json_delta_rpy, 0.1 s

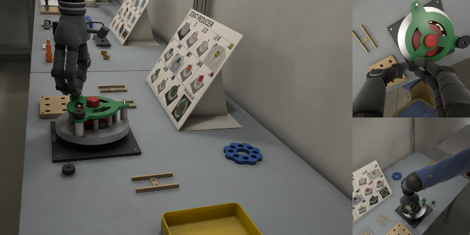R 473 -406 119, 0 0 -100, -74 -67 0, 15, tips 0 -19 177, 15 18 178, -15 19 178. Base. Camera 140 -1259 450, 56 72 -41, 81 -58 8

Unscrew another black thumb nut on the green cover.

{"arm": {"position": {"x": -0.3, "y": 0.6, "z": 0.1}, "rotation": {"roll": 0.1, "pitch": 0.0, "yaw": 10.1}, "grip": 0.00}}
